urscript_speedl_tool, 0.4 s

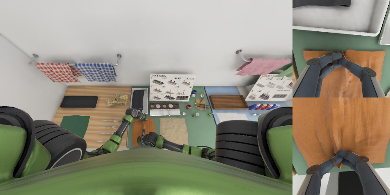R -27 943 53, 1 100 0, 100 -1 -1, 0, tips 0 -6 141, 12 0 145, -12 7 142. L -41 944 238, 0 100 0, 100 0 -1, 0, tips 0 3 138, 12 -7 142, -12 -5 142. Base. Head 0 63. Camera 960, 0 89 46, 100 0 0

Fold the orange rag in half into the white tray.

speedl(in_tool([-0.002, 0.001, -0.024, 0.00, 0.00, 0.00]), a=5) # right
rq_move(255) # right
set_thumb([0.000, 0.000, 0.000]) # right
set_index([0.000, 0.000, 0.000]) # right
set_middle([0.000, 0.000, 0.000]) # right
speedl(in_tool([0.003, 0.000, -0.024, 0.00, 0.00, 0.00]), a=5) # left
rq_move(255) # left
set_thumb([0.000, -0.011, -0.005]) # left
set_index([0.000, 0.008, -0.004]) # left
set_middle([0.000, 0.008, -0.003]) # left
set_base([0.000, 0.000, 0.000])
set_head([0.00, 0.00])
